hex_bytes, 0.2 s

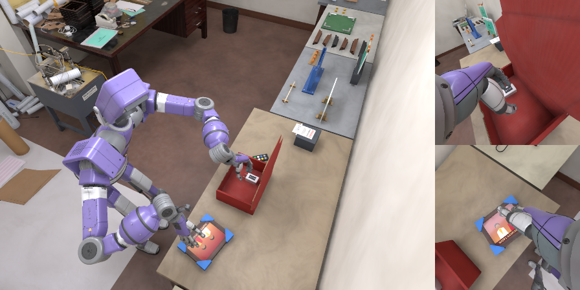R -82 1137 519, 49 66 57, -1 66 -75, 41, tips 69 88 86, 34 139 102, 5 149 107, -22 140 103. L 133 1121 748, 20 94 -26, -65 -7 -76, 47, tips 16 -17 124, 24 -78 125, 7 -78 124, -10 -40 65. Base. Camera 1269, 0 77 64, 100 -1 0

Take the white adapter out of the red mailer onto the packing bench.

80080080080080080093E8008008008008008008008008008008008007BD5F48DE9FE7887446FC8008008008008008008007F07FA800800800800800800
